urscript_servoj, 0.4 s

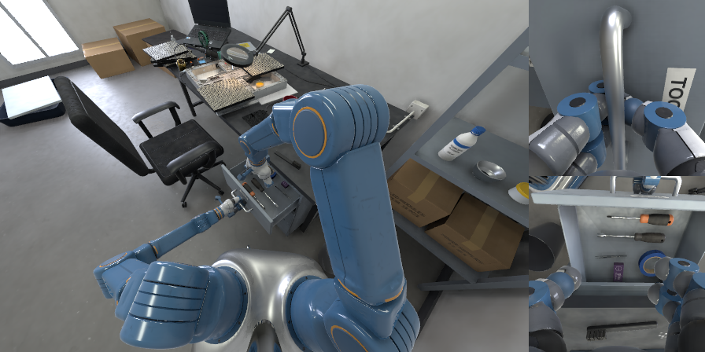R joints -40 52 -12 100 -21 38 4, 448 61 313, 10 -5 -99, 71 70 3, 65, tips 0 -45 116, 15 43 117, -15 43 118. L joints 88 104 47 97 11 18 31, 440 162 82, 68 -69 -24, 17 -17 97, 0, tips 0 6 112, 15 -3 117, -16 -3 117. Torso joints 72. Camera 52 7 901, 56 5 -83, 9 -100 0
servoj([-0.7032, 0.8998, -0.2165, 1.7446, -0.3644, 0.6705, 0.0714]) # right
rq_move(110) # right
set_thumb([0.000, -0.045, 0.116]) # right
set_index([0.015, 0.043, 0.117]) # right
set_middle([-0.015, 0.043, 0.118]) # right
servoj([1.5388, 1.8074, 0.8214, 1.6986, 0.1841, 0.3076, 0.5359]) # left
rq_move(255) # left
set_thumb([0.000, 0.006, 0.112]) # left
set_index([0.015, -0.003, 0.117]) # left
set_middle([-0.016, -0.003, 0.117]) # left
set_torso([0.072])

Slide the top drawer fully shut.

servoj([-0.7037, 0.8987, -0.2171, 1.7472, -0.3649, 0.6687, 0.0720]) # right
rq_move(109) # right
set_thumb([0.000, -0.044, 0.116]) # right
set_middle([-0.015, 0.042, 0.118]) # right
servoj([1.4318, 1.8747, 0.8666, 1.6562, 0.2013, 0.2233, 0.5378]) # left
set_thumb([0.000, -0.001, 0.108]) # left
set_index([0.014, 0.009, 0.109]) # left
set_middle([-0.014, 0.008, 0.109]) # left
